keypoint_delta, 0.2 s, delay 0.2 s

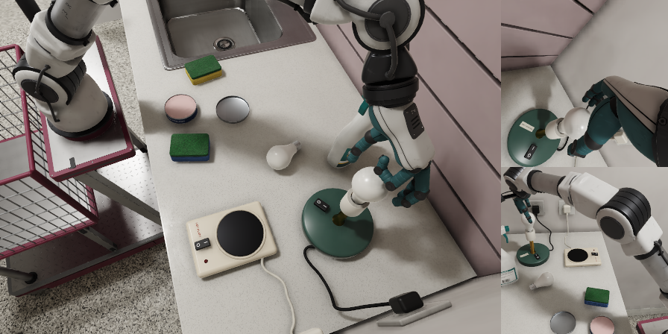R 217 423 215, -17 97 -15, 67 0 -74, 81, tips 15 -1 124, 24 95 126, 6 95 126, -10 40 66. Camera 657, 2 88 48, 100 -3 0

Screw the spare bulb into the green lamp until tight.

R465466524496500481519499505t499500500i500501500m500501500r500500500
